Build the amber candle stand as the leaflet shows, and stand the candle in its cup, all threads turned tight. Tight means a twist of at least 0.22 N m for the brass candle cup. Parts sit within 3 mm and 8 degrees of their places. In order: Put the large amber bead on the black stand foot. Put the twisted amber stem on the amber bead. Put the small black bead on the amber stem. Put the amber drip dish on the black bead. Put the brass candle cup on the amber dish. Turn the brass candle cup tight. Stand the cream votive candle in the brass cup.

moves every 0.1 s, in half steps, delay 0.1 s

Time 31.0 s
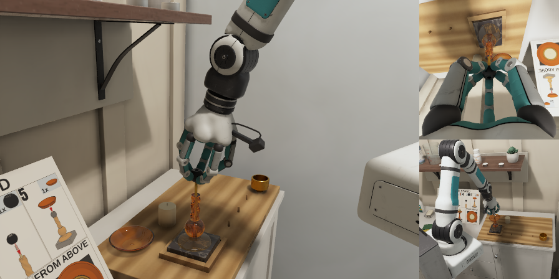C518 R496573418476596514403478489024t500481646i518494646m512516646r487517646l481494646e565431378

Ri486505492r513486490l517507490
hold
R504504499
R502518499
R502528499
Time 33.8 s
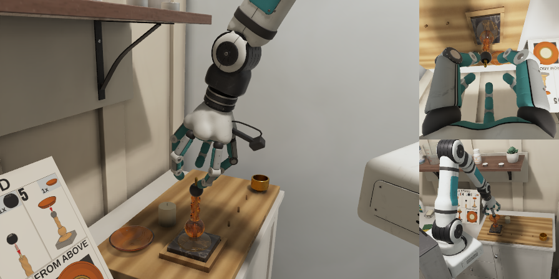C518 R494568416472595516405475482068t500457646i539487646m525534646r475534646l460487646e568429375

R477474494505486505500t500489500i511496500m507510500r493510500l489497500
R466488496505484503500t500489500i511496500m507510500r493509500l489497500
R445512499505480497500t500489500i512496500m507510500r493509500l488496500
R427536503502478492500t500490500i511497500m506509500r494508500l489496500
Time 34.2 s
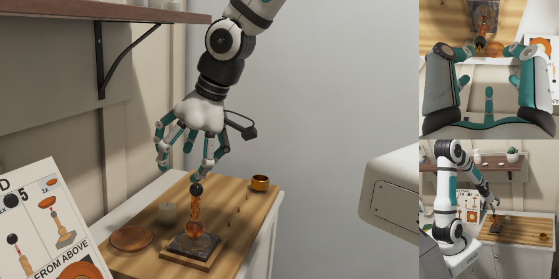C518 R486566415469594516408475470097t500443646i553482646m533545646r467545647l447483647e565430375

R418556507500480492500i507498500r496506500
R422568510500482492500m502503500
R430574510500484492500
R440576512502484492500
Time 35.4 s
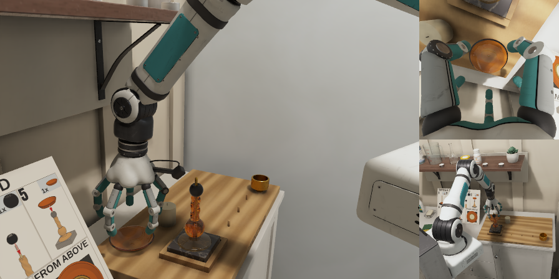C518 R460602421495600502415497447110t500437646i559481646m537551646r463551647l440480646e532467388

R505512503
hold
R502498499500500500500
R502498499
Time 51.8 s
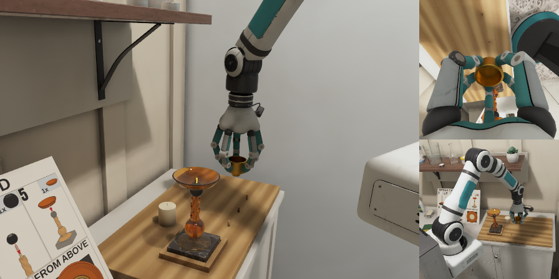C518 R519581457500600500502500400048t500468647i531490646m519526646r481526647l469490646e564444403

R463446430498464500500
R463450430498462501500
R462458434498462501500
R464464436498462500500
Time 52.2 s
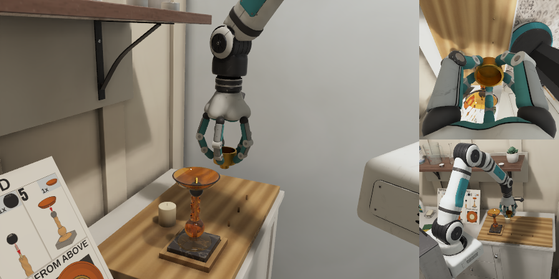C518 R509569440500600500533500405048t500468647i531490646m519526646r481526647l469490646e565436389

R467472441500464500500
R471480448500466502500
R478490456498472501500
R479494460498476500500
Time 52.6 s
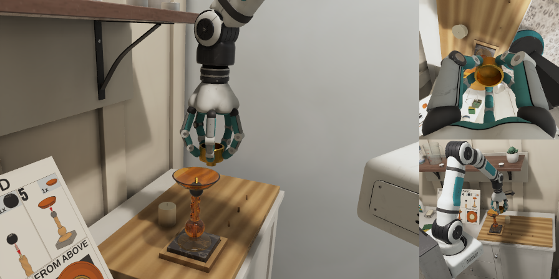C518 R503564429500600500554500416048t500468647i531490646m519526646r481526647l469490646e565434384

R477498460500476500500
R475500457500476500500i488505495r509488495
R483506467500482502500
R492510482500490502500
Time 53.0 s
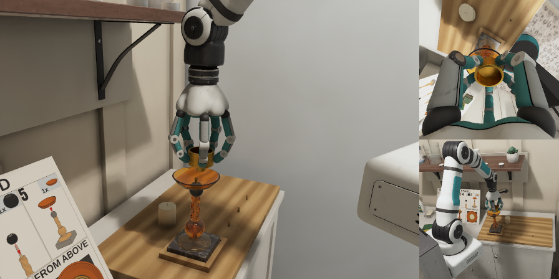C518 R496564419500600500570500428048t500468647i531490646m519526646r481526647l469490646e562434380

hold
hold
R504498501
hold
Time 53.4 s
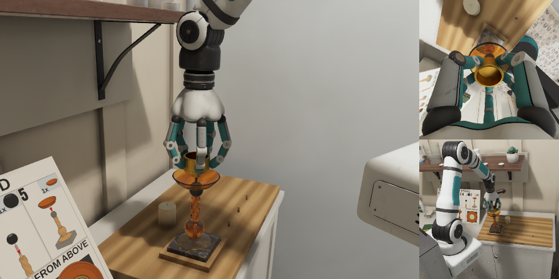C518 R496566418500600500572500430048t500468647i531490646m519526646r481526647l469490646e561434380

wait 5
R504498501
R504500501
R504502501
R504506499
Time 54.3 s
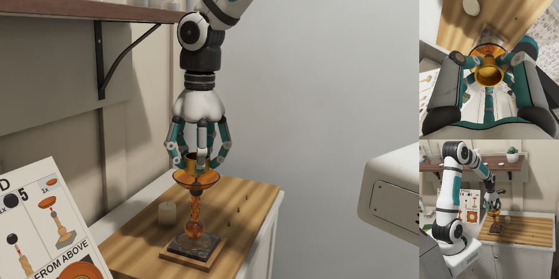C518 R496566418500600500571500430048t500468647i531490646m519526646r481526647l469490646e561434381

R502508499
R502510499
R502508500
R504508501
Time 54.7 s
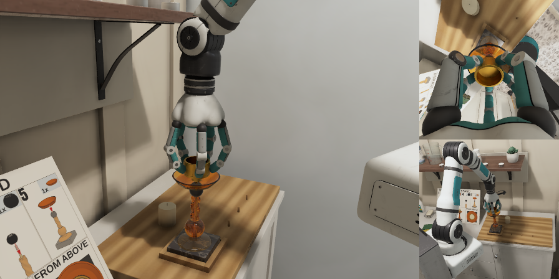C518 R496569418500600500571500430048t500468647i531490646m519526646r481526647l469490646e560435381

R504508501
hold
hold
R504498501
hold
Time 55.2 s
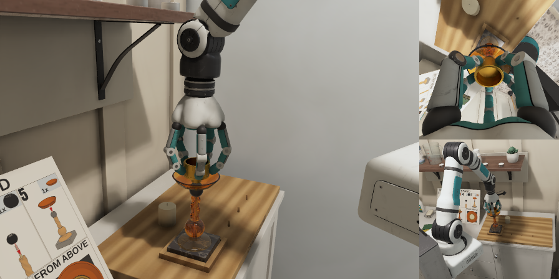C518 R496569418500600500572500430048t500468646i531490646m519526646r481526647l469490646e559436381

hold
hold
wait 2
R504498499500544500500
R504500499500588500500
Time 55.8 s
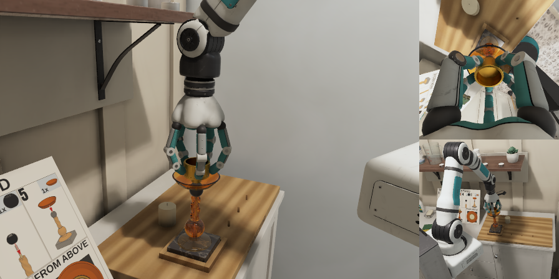C518 R496569418500600500563500422048t500468646i531490646m519526646r481526647l469490646e560435381

R504500501500606500500
R504498501500606500500
R504500501500606500500
R504500501500606500500
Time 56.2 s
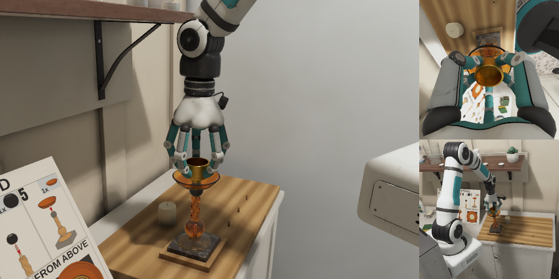C518 R496569418500600500499500400048t500468646i531490646m519526646r481526647l469490646e560435381

R504500499500608500500
R502500500500608500500
R504500501500606500500m493489496l511502496
R504500501500606500500
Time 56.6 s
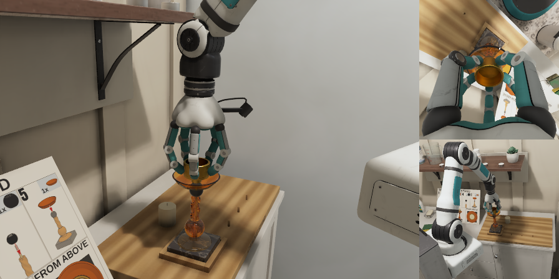C518 R496569418500600500422500438048t500468646i531490646m519526647r481526647l469490646e560435381

R504500501500606500500
R504500501500606500500
R504500501500608500500
R502500500500608500500
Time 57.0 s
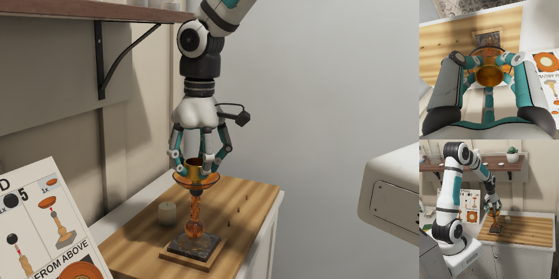C518 R496569418500600500401500512048t500468646i531490646m520526647r482526647l470490646e560435381

R502500500500606500500
R504500501500606500500
R504500501500606500500
R504500501500606500500
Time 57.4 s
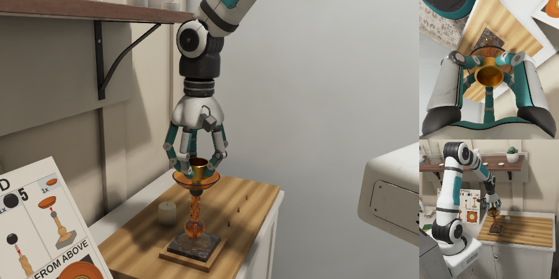C518 R496569418500600500431500573048t500468646i531490646m520526647r482526647l470490646e559436381

R504500501500608500500i487505495m491489495l510503496
R504500501500608500500
R504500501500606500500
R504500501500606500500
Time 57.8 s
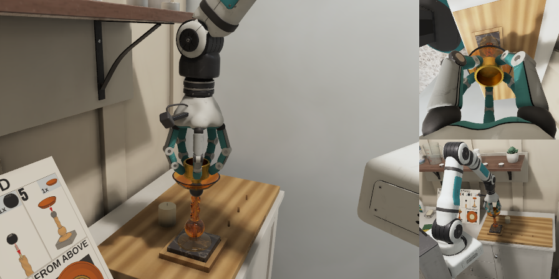C518 R496569418500600500513500599048t500468647i531490646m519526647r482526647l470490646e559436381

R504500501500608500500
R504500499500608500500
R504500499500606500500
R504500501500606500500
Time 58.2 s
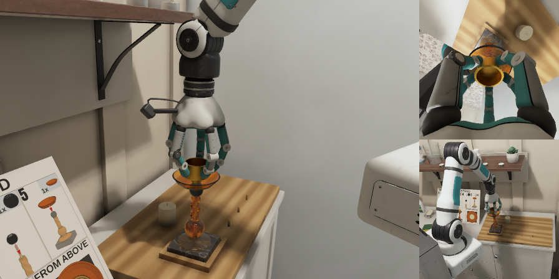C518 R496569418500600500580500560048t500468647i531490646m519526647r481526647l469490646e559436381

R504500501500606500500t500509497i489505495m493490495r508489495l510503496
R504500499500606500500t500504499i495502498m497496498r504495498l504501499
R504500499500606500500t500499500i501500500m501500500r501500500l501500500
R504500501500580500500r500501500l499500500
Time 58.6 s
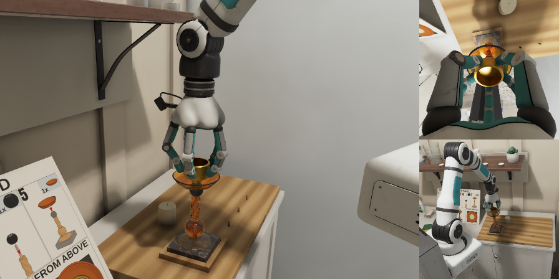C518 R496569418500600500600500495049t500467647i531489646m519526647r481526647l469490646e559436382

R504500501500538500500i501500500m500501500
Rt500500499i501500500m500501500r500501500
Rt500499500i502500500m501502500r499501500l499499500
Rt500496500i504499500m502503500r497503500l497498500
Rt500496500i502499500m502503500l496498500
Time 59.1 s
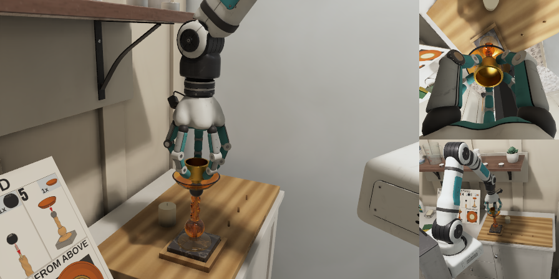C518 R496570418500600499595500469053t500465647i533489646m520527647r480528648l467489646e559436382

R502498499m502503500l498499500
R502498499502472500500t500499500i501500500r499502499
R502498499502430500500t500501500l500501500
R502498499500402500500t500501500
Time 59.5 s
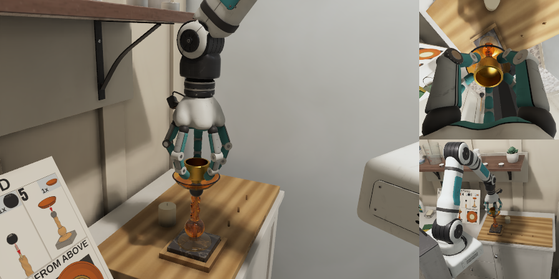C518 R496570418500600500597500477060t500461647i535488646m522531647r478530647l464488646e559436381

R502498500500394500500
R502498500500394500500
R504498501500394500500
R504498501498394500500r500499500
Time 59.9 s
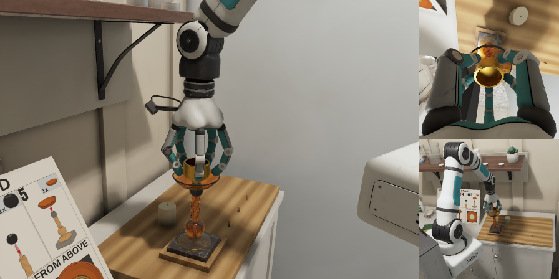C518 R496570418500600500587500550061t500462647i536488646m523531647r477531647l464489646e559436381

R502498500498394500500
R502498499500392502500
R502498499500392502500
R504498499500394500500
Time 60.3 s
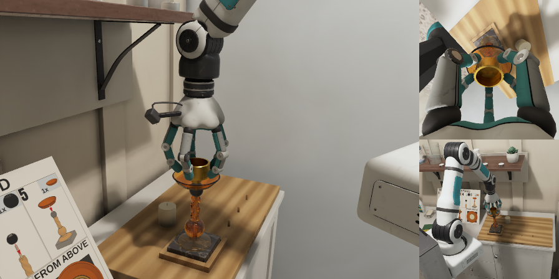C518 R496570418500600500525500597060t500462647i536488646m523531647r477531647l464489646e559436381

R504498501500394500500
R502498499500394500500
R502498500500394500500
R502498500500394500500
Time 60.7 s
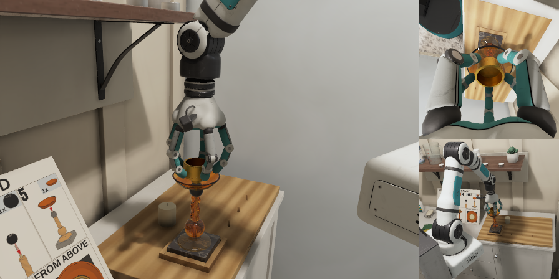C518 R496570418500600500449500586060t500462647i536488646m523531647r477530647l464489646e559436381

R504498499500394500500
R504498499500392500500
R502498499500392500500
R502498500500394500500
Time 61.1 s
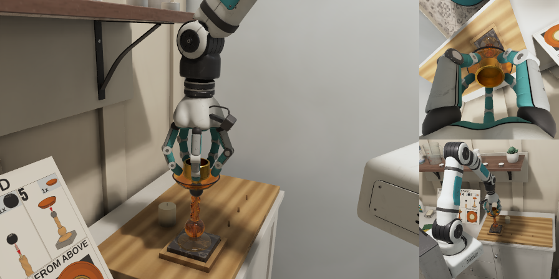C518 R496570418500600500403500524060t500462647i536488646m523531647r477530647l464489646e559436381

R502498500500394500500
R502498500500394500500
R504498499500394500500
R504498499500394500500
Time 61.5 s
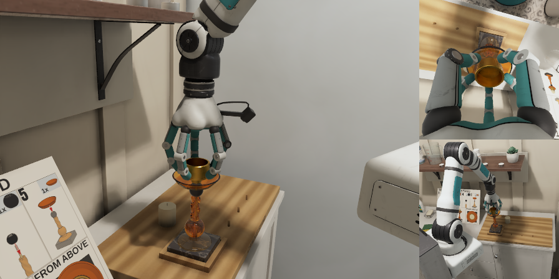C518 R496570418500600500420500440060t500462647i536488646m523531647r477530647l464489646e559436381

R502498499500392502500
R502498500500392502500
R504498501500394500500
R504498499500394500500
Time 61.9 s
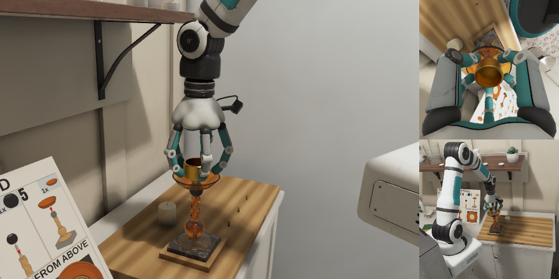C518 R496570418500600500478500403060t500462647i536488646m523531647r477530647l464489646e559436382

R502498499500394500500t500503500i498501500m498497500r502498500l502500500
R502498499500394500500t500505500i496501500m497495500r503496500l504501500
R502498500500406500500t500505500i496501500r503496500l504501500
R504498501500446502500t500505500i496501500m497495500r503496500l504501500
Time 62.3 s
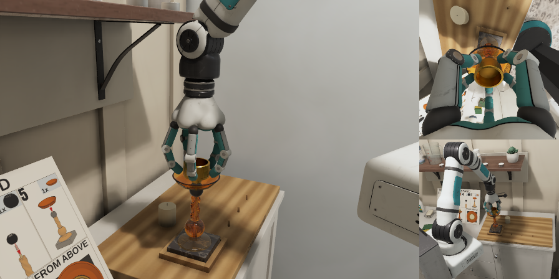C518 R496570418500600500561500421053t500466647i534489646m521528647r479528647l466489646e559436382

R504498499500482502500t500500499i496502500m496496500r502498500l504501500
Rt500500499i496502500m499500499r501500499l500500501
Rt500503499i499500499m498498499r502498499l502501499
R502498500500514500500t500507498i495502497m496494497r505494497l506503497
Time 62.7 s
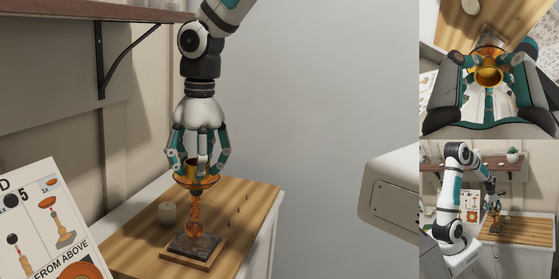C518 R496570418500600500572500431051t500466647i531490647m519526647r480527647l467489647e559436382

R502498499500554500500t500510497i490503496m493490496r507490496l511504495
R502498499500590500500t500511497i488504496m491488495r508488495l513504495
R504498499500604500500
R502498500500606500500l512503496
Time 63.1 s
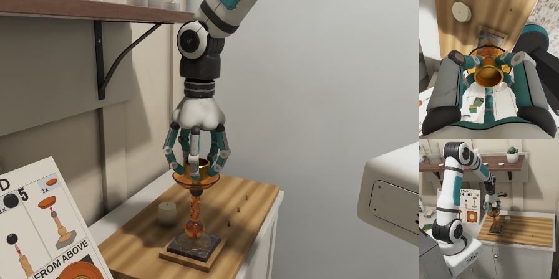C518 R496570418500600500543500410048t500467647i530490646m519525647r481526646l468490646e559436382

R502498500500608500500t500510496
R502498500500608500500
R502498500500606500500
R502498500500606500500
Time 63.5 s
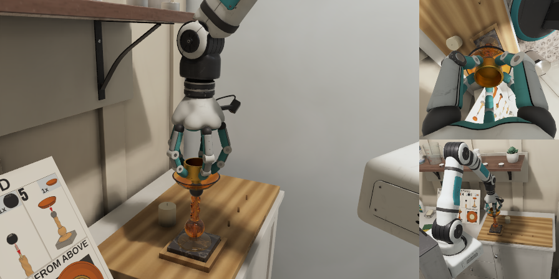C518 R496570418500600500457500410048t500468647i530490646m519525647r481526647l468490646e559436382

R504498501500608500500
R504498501500608500500i489504495r506488495l512502495
R504498501500606500500
R504498501500606500500
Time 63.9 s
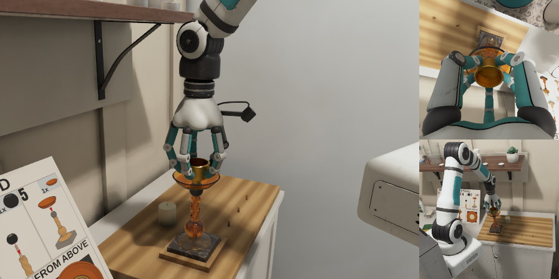C518 R496570418500600500409500458048t500468647i530490646m519525647r481526646l468490646e559436382

R504498501500608500500
R504498501500608500500
R504498501500606500500
R504498501500606500500
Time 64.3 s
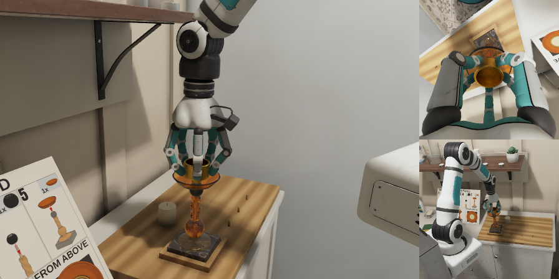C518 R496570418500600500410500544048t500468647i530490646m519525647r481526646l469490646e559436382

R504498501500608500500
R504498499500608500500
R504498499500606500500
R506498499500606500500
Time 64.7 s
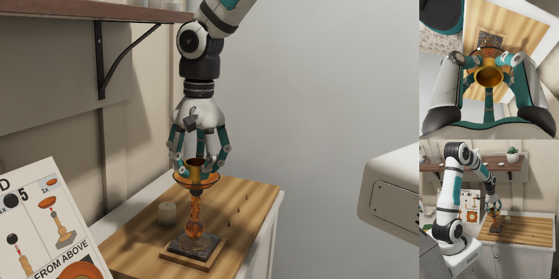C518 R496570418500600500460500591048t500468647i530490646m519525647r481526646l469490646e559436382

R506498501500608500500m491489494r505488495l512501495
R506498499500608500500
R504498499500606500500
R504498499500606500500
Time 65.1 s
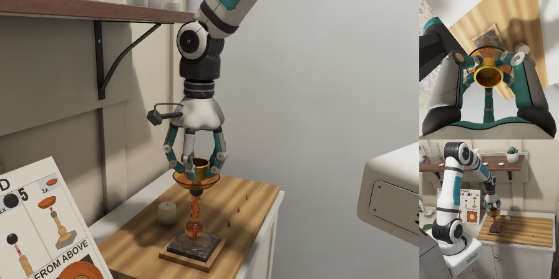C518 R496570418500600500537500593048t500467647i530490646m518525647r480525646l469489646e559436382

R504498499500608500500
R504498499500608500500m493490495r506489496l512503496
R504498499500606500500t500508497i491503497m494492496r505491497l510503497
R504498499500606500500t500503499i497501499m498497499r502497499l504501499
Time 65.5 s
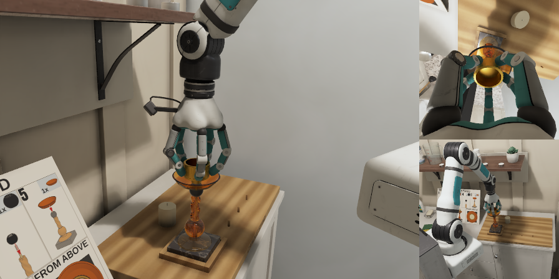C518 R496570419500600500592500539048t500467647i530490646m518525647r480525646l469489646e559436382

R504498499500604500500t500499500i501500500m500501500r500500499l500499500
R502498499500572500500r499500500
R502498499500530500500i501500500m500501500r499500500l499500500
Rt500499500m500501500r499501500l499500500
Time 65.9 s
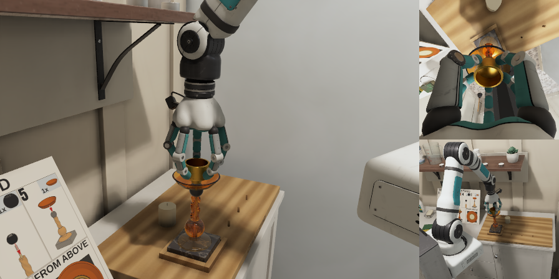C518 R496570418500600500596500471051t500465647i531489646m519526647r479527646l467489647e559436382

Rt500497500i502500500m501502500r498502500l497499500
Rt500496500i504499500m502503500r498503500
Ri503499500
R504498501500498500500m502502500
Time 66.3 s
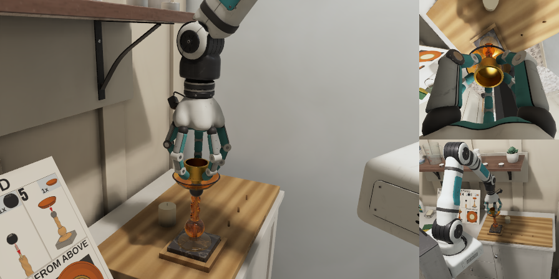C518 R496570418500600500595500469057t500462647i534489646m520529647r477529647l465488647e559436381

R504498501500464500500r500501500
R502498499500422500500t500501500i501500500
R502498499500400500500r501501500l500501500
R502498500500394500500
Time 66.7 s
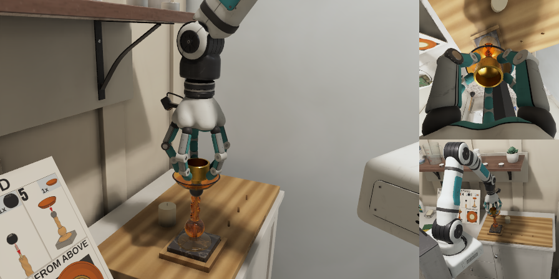C518 R496570418500600500600500496060t500461647i535488647m522530647r477530647l464488647e559436381

R504498501500392500500
R504498499500392500500
R502498499500394500500
R502498500500394500500
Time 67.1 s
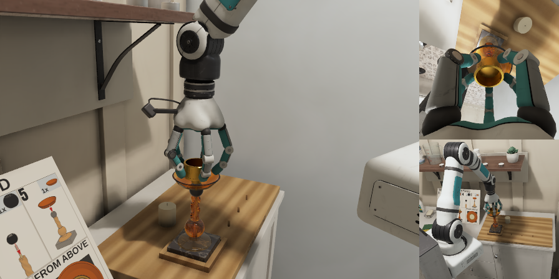C518 R496570418500600500573500569059t500462647i536489647m522530647r478531647l464488647e559436381

R502498500498392500500
R504498501498392500500
R504498501500394502500
R504498499500394502500
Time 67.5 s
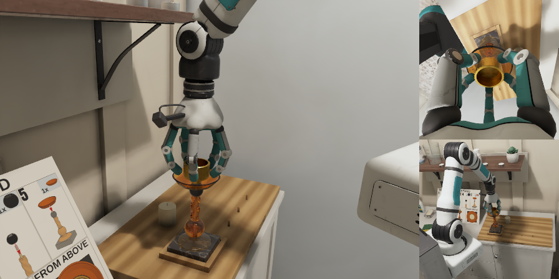C518 R496570419500600500492500600059t500462647i536489647m522530647r478531647l464489647e559436382

R502498499500394500500
R502498499500392500500
R502498499500392500500
R502498500500394500500
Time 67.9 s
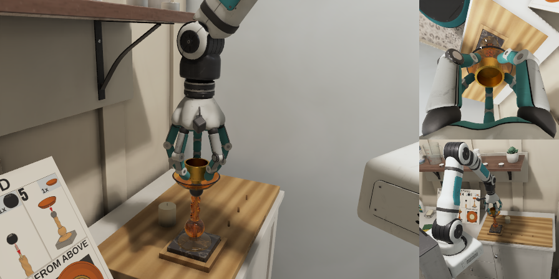C518 R496570418500600500430500571059t500462647i536489647m522530647r478531647l464489647e559436382

R502498500500394500500
R504498499500394500500
R504498499500392500500
R502498500500392500500
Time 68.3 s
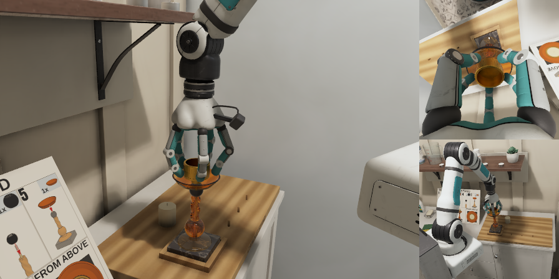C518 R496570418500600500400500501059t500462647i536489647m522530647r478531647l464489647e559436382

R502498500500394500500
R502498499500394502500
R504498499500392502500
R504498499500392500500
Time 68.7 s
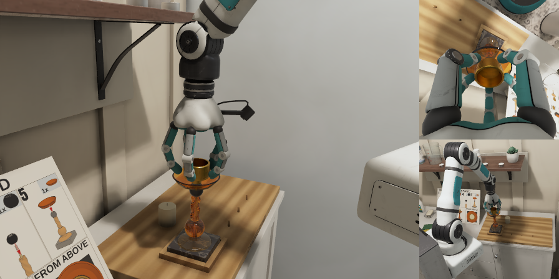C518 R496570418500600500430500429059t500462647i536489647m522530647r478531647l464489647e559436382

R502498500502394500500
R502498500500394500500
R504498499500394500500
R504498499500392500500t500505500i497501500m497496500r502497500l503501500
